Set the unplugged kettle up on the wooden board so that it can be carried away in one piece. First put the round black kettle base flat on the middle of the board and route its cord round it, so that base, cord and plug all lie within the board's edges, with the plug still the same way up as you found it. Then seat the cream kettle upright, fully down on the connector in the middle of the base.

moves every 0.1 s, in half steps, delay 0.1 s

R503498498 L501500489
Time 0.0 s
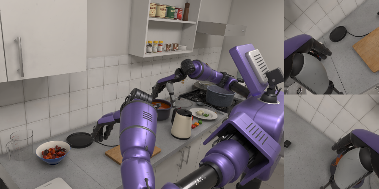C519 R553646656500600500426500567168t526482716i537682718m507683719r478684713l451681680e680604694 L480654503500600499573499432168t526519716i537317718m507317719r478316713l451319680e515620363

Lt500501500i500498500
Lt500507497i500489495m500495497r500498499l500499500
R502498499 L500502490t500516492i500482489m500488492r500491494l500495497
Lt508518490i500480487m500481488r500482488l500486491
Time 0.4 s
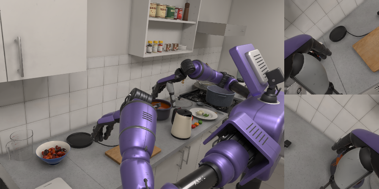C519 R553646656500600500426500567168t526482716i537682718m507683719r478684713l451681680e680604694 L479654503500600499573499432168t527526713i537310715m507312716r478313711l451318679e514621363

Lt502515490i500484488m500490490r500487490l500480485
Lt497511493i500489492m500489491r500486490l501487489
Lt490506496i500495495m500493495r500491493l501493494
Lt497503498l499494495
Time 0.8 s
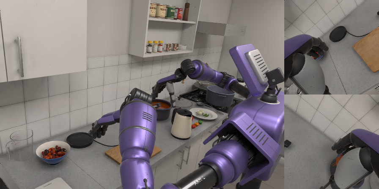C519 R553647656500600500426500567168t526482716i537682718m507683719r478684713l451681680e680604694 L479654503500600499573499432168t527542703i537293703m507297704r478296698l452303668e514621363

Ll499495496
L498502497t503500499l499495495
L490500507503502500500t501499500i500501501m500501501r500501501l499499499
R500498497 L478502527503506500500t500498501m500501500r500502502
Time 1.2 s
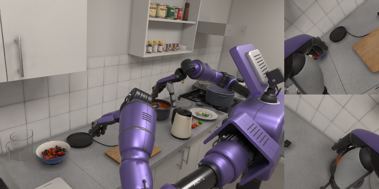C519 R553646656500600500426500567168t526482716i537682718m507683719r478684713l451681680e680604694 L479654504500600499573499432168t526543702i537293701m507293703r478292695l452299665e513623364

L465502547500508500500t500493503i500504502m500502501r500504503l499499500
L456502564500512500500t500497501i500502501
L445502577501514502500t500489504i500506502m500503501r500503503l500501501
L443500584502514503500t500501500i500499500m500499500r500502502
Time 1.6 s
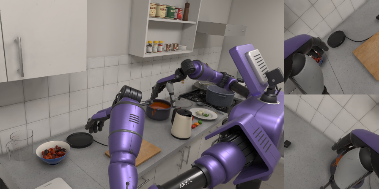C519 R552647656500600500426500567168t526482716i537682718m507683719r478684713l451681680e680604694 L470654516502600500568499426168t526538704i537296703m507295704r478296698l451300665e504638381

L442500585502514503500t500493503i500504502m500502501r500503503l500503503
L442500585504514505500t500503499i500500502m500502503
L440502586506514508500t500500501i500502503m500504504r500502502l500503502
L440502583506512508500t500501501i500502503m500503504r500503502l500502502
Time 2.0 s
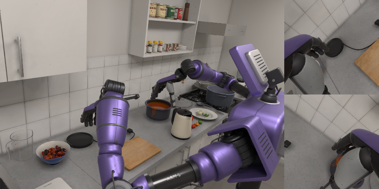C519 R552647656500600500426500567168t526482716i537682718m507683719r478684713l451681680e680604694 L456655535504600498558496419168t526534705i537299705m507298706r478299702l451302668e493647406

L440500583506512508500t500496502i500502501m500501500r500503502l500503502
L440504583509514508500t500488503i500506502m500503500
L442510582509516508500t501500500i500503502m500503502r500501501l500501501
L442520579507518510500t500497501i500502501m500501501
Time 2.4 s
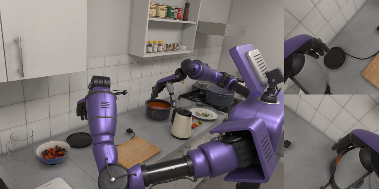C519 R553647656500600500426500567168t526482716i537682718m507683719r478684713l451681680e680604694 L443656553504600498547496412168t526528708i537303708m507301707r478302704l451306671e488648427

L442526579507522510500t500485504i500508503m500505501
L443534577508526507500t500499500i501500500m500501500
L443538577508528507500t500492503i500504502m500503501
L444544575507526510500t500486504i500507503m500504502
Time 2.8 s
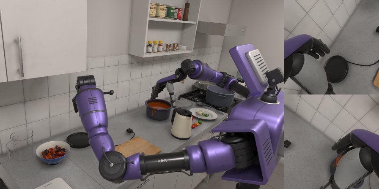C519 R553646656500600500426500567168t526482716i537682718m507683719r478684713l451681680e680604694 L430662571505600497526496404168t526523710i537307710m507304709r478302704l451305671e486646447

L447546573509524511500t500505499i500497499m500497500
L451554565507522510500t500502500i500499500m500500501
L455564557507516510500t500519494i500492498m500497500
L464570545507510510500
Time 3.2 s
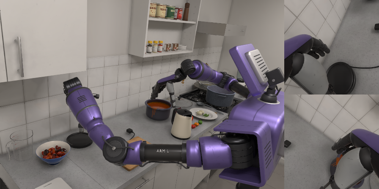C519 R553646656500600500426500567168t526482716i537682718m507683719r478684713l451681680e680604694 L417675589505600499502499400168t526523711i537306710m507304710r478302704l451305671e488640474

L474570532509506511500i500497499
L483554521506502511500
L492538509504498509500
L497518502503498508500
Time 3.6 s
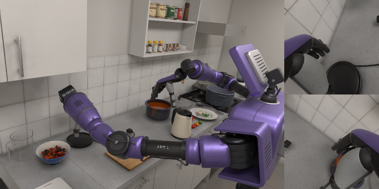C519 R552646656500600500426500567168t526482716i537682718m507683719r478684713l451681680e680604694 L413686595504600501497501400168t526532707i537304709m507303710r478302704l451305671e490640481

L500508497
hold
L502498496
Li500501501r500501500l500501501
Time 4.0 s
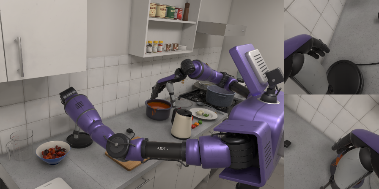C519 R553646656500600500426500567168t526482716i537682718m507683719r478684713l451681680e680604694 L412688595501600501498501400168t526533707i537304709m507303710r478302704l451305671e490643479

L503502498t500499500i500501500
L503510498t500494502i500503501m500501500r500501501
L502520499t500499501i500501501m501500500
L502532499t500493503i500504502m500502501r500501501l500501501
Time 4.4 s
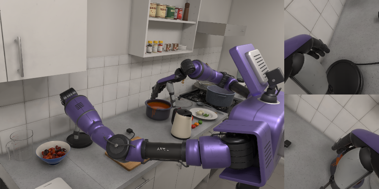C519 R553646656500600500426500567168t526482716i537682718m507683719r478684713l451681680e680604694 L412690595501600502498502400168t526529708i537306710m507304710r478303705l451307671e490644479

L504540499t500502499i500499499m500499500
L504546499t500493502i500504501m500503501r500502501l500502501
L503544498t500502500i500499500m500499500
L503540498t500494503i500503502m500502501r500502501l499500500
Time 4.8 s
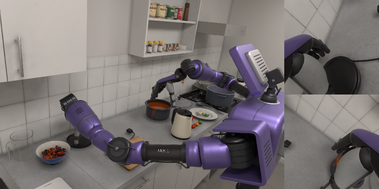C519 R553646656500600500426500567168t526482716i537682718m507683719r478684713l451681680e680604694 L412701596501600501498501400168t526525710i537308711m507305711r478305706l452312675e492649479

L504530499t500505499i500497499m500499500
L506524498t500496501i500501500m500502501
L505514496t500504499i500499500m500501501
L503506498t500496501i500502501m500501500
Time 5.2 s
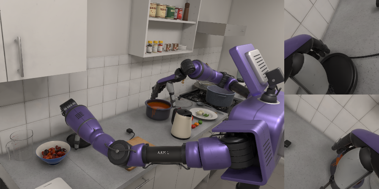C519 R553646656500600500426500567168t526482716i537682718m507683719r478684713l451681680e680604694 L412707596501600502498502400168t526525711i537307711m507306712r478306706l451312675e492651479

L502500499t500490503i500506502m500502500
Lt500502500i500499500m500499500
Lt500499500i500500501m500500501
Lt500494502i500503501m500502501r500504503l499502501
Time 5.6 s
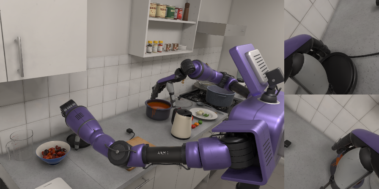C519 R553646656500600500426500567168t526482716i537682718m507683719r478684713l451681680e680604694 L412708596501600502498502400168t526523712i537309712m507306712r478306706l451312675e493652479

Lt500497504i500506504m500507505r500507505l500510507
Lt500496505i500509506m500511507r500511506
L503498498t500506498m500510505r500512504l500505503
Lt501507496i500512503m500512502r500512502l500501501
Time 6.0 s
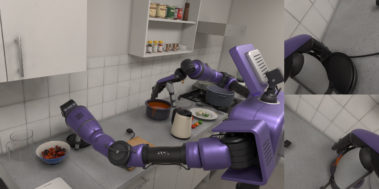C519 R553646656500600500426500567168t526482716i537682718m507683719r478684713l451681680e680604694 L412708596501600502498502400168t526520716i537316717m507315718r478315712l451322681e492652479

Lt500495502i500501500m500501500r500502500
Lt500482506i500502500m499500500
Lt500472508i500504501m500501500l499498499
Lt501475506i500510503m500506501
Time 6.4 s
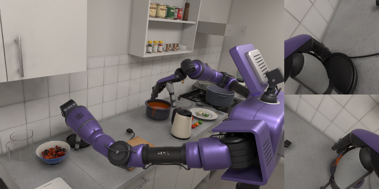C519 R553646656500600500426500567168t526482716i537682718m507683719r478684713l451681680e680604694 L412707595501600501498502400168t526520715i536319718m507316718r478320713l452324683e492652479

L503502500503500500500t501476506i500513504m500511502r500502500l499499500
hold
hold
Lt500478506i500513504
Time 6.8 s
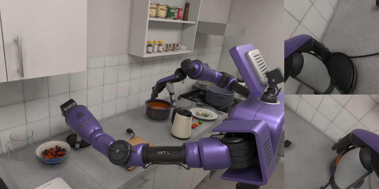C519 R553646656500600500426500567168t526482716i537682718m507683719r478684713l451681680e680604694 L412707596501600501498501400168t526518716i536319718m507316719r478321713l451323682e492651479

hold
L503498498
L503496498e503474533
L506488495
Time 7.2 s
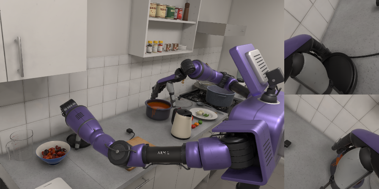C519 R553646656500600500426500567168t526482716i537682718m507683719r478684713l451681680e680604694 L412707596501600502498502400168t526519716i536319719m507316719r478322713l451323682e492652479

L510478487
L518472474
L527468459503498500500
L540470447502496499500
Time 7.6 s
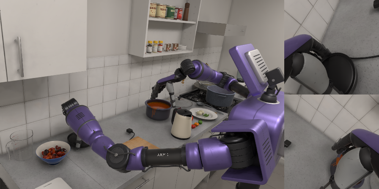C519 R552647656500600500426500567168t526482716i537682718m507683719r478684713l451681680e680604694 L415704592500600502499502400168t526518716i535321719m508315719r478322713l451323682e491653473

L550476437
L557484433501498494500
L563490434
L569494439496500491500
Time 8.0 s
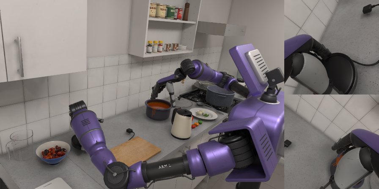C519 R552647656501600500426501567168t526482716i537682718m507683719r478684713l451681680e680604694 L426699579496600504503504400168t526518716i535321719m508315719r478322713l451323682e492663452

L574494446496498491500e505512464
L579496452t501479505i502510503m499512502e506510465
L584500456496500491500
L588502463496500491500
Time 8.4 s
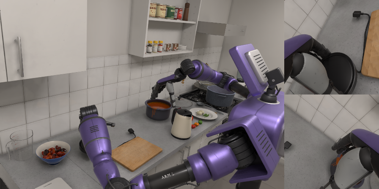C519 R552647656501600500426501567168t526482716i537682718m507683719r478684713l451681680e680604694 L443698568497600505506505400168t524516717i535320719m507314719r478322713l451323682e495668432

L591504471494500492500
L594504478495500494500
L595502486495498494500t504480505m499513501
L594500494
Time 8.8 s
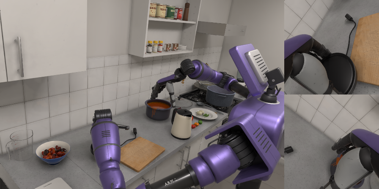C519 R553647656501600500426501567168t526482716i537682718m507683719r478684713l451681680e680604694 L465699562498600504509504401168t525517717i535322719m508315720r478322713l451323682e499671418

L594498501496500495500
L592498508496498495500
L591498516498498494500
L591498526499498496500
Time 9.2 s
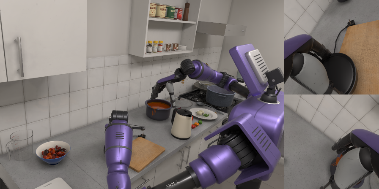C519 R553647656501600500426500567168t526482716i537682718m507683719r478684713l451681680e680604694 L483699563499600503512503401168t527518717i535322720m508316719r478322713l451323682e501673417

L588498533498498497500
L577496535t499480505i503509503m498512501
L565496533499500498500
L549496525
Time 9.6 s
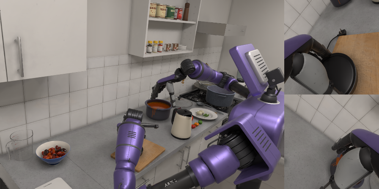C519 R553647656500600500426500567168t526482716i537682718m507683719r478684713l451681680e680604694 L500699571499600502515502401168t526519716i536323720m508316719r478322713l451323682e501678425

L533498517500502497500
L517498509
L507498502
hold
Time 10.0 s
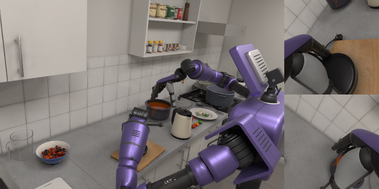C519 R553647656500600500426500567168t526482716i537682718m507683719r478684713l451681680e680604694 L506699574500600502515502401168t525519716i536324720m507317719r478322713l451323682e501680431

hold
hold
hold
hold
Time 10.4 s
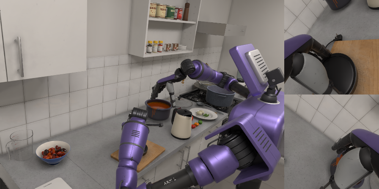C519 R552647656500600500426500567168t526482716i537682718m507683719r478684713l451681680e680604694 L506699574500600502515502401168t525519716i536324720m507317719r478322713l451323682e502680431

L503494498
L505494496t502478505i502507502
L503496498501498502500
hold
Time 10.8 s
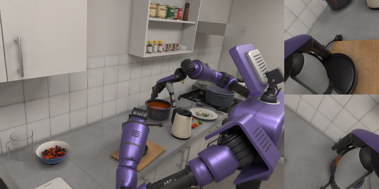C519 R552647656500600500426500567168t526482716i537682718m507683719r478684713l451681680e680604694 L507699574500600502515502401168t526519716i536324720m507317719r478322713l451323682e502680431

L502496499500500500500
L502494499
L502490499
L500482500
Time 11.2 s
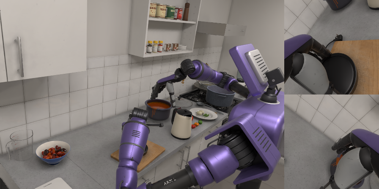C519 R552647656500600500426500567168t526482716i537682718m507683719r478684713l451681680e680604694 L507699574500600502515502401168t527518716i536324720m507317719r478322713l451323682e502680431

L498470501
L495458504
L492448506
L488442507
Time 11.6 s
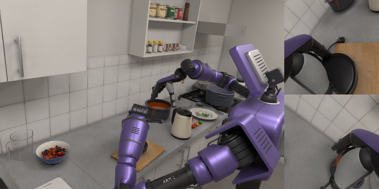C519 R552646656500600500426500567168t526482716i537682718m507683719r478684713l451681680e680604694 L505693575500600503515502401168t527518716i536324720m507317719r478322713l451323682e500678433

L483440511
L474438515
L467440520
L463442524t499480505m498511501
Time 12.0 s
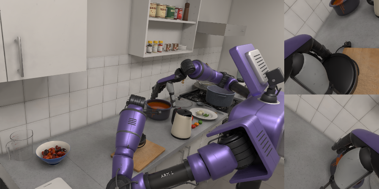C519 R553647656500600500426500567168t526482716i537682718m507683719r478684713l451681680e680604694 L500680578500600502515502401168t527518716i536324720m507317719r478322713l451323682e496672440

L459448526
L453454528
L450462530
L447468533
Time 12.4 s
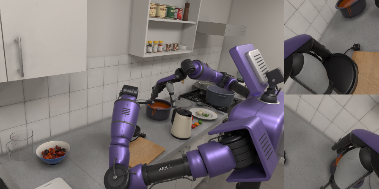C519 R552646656500600500426500567168t526482716i537682718m507683719r478684713l451681680e680604694 L489669585502600501514501401168t526519716i536324720m507317719r478322713l451323682e492663451

L444472533
L446474534
L452478529
L461482525
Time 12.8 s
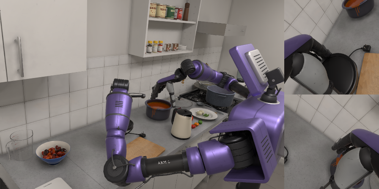C519 R552647656500600500426500567168t526482716i537682718m507683719r478684713l451681680e680604694 L478665592502600501514500401168t526519716i536324720m507317719r478322713l451323682e491659458

L474488515
L483490508
hold
hold
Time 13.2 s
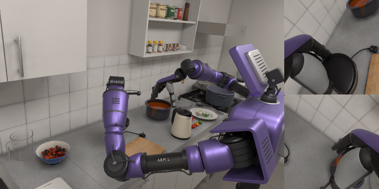C519 R552647656500600500426500567168t526482716i537682718m507683719r478684713l451681680e680604694 L472663595501600501515501401168t526519716i536324720m507317719r478322713l451323682e490656462

hold
hold
L505488504
L507478510
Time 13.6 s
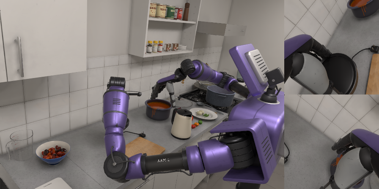C519 R552647656500600500426500567168t526482716i537682718m507683719r478684713l451681680e680604694 L472663595500600502515502401168t526519716i536324720m507317719r478322713l451323682e490657461

L513464517
L519452525
L524438532
L526430538
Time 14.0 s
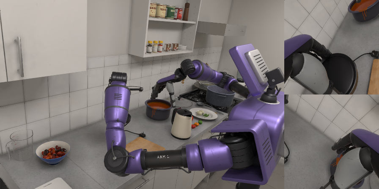C519 R552647656500600500426500567168t526482716i537682718m507683719r478684713l451681680e680604694 L475656600501600502515502401168t526519716i536324720m507317719r478322713l451323682e490653467

L529424541
L528426539
L527430535
L524432532t501480505i502506502m497512502
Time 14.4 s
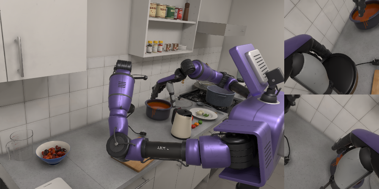C519 R553647656500600500426500567168t526482716i537682718m507683719r478684713l451681680e680604694 L480640609501600501515501401168t526519716i536324720m507317719r478322713l451323682e490643480

L522432529
L519432525
L518434524
L517436522
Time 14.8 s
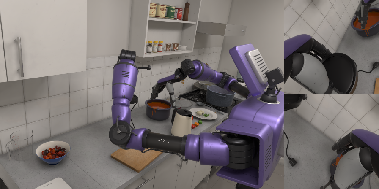C519 R552647656500600500426500567168t526482716i537682718m507683719r478684713l451681680e680604694 L484627616501600501515501401168t527518716i536323720m507316720r478322713l451323682e492632490

L517438522
L515440519
L515442513t499482504i503508502m498513501
L512444509
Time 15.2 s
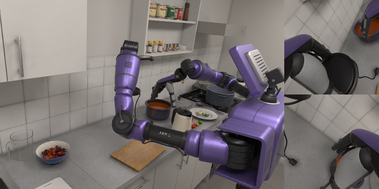C519 R552647656500600500426500567168t526482716i537682718m507683719r478684713l451681680e680604694 L487614621501600501515501401168t527518716i536323720m507316720r478322713l451323682e494622498

L509448506
L508450504
L508456504
L508462501
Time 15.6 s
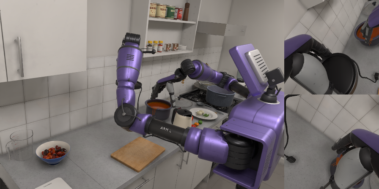C519 R552647656500600500426500567168t526482716i537682718m507683719r478684713l451681680e680604694 L488604623501600502515502401168t526518716i536323720m507317720r478322713l451323682e495614502

L507472500
L504482499
L503490498
hold
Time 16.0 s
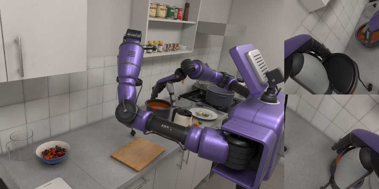C519 R553647656500600500426500567168t526482716i537682718m507683719r478684713l451681680e680604694 L489600624500600502515502401168t526518716i536323720m507317720r478322713l451323682e496610504

hold
hold
hold
L503494498t498481504m499512501
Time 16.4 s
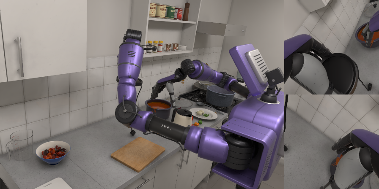C519 R552647656500600500426500567168t526482716i537682718m507683719r478684713l451681680e680604694 L489599624500600502515502401168t526518716i536323720m507317720r478322713l451323682e496610503

L505494496
hold
hold
L503494498
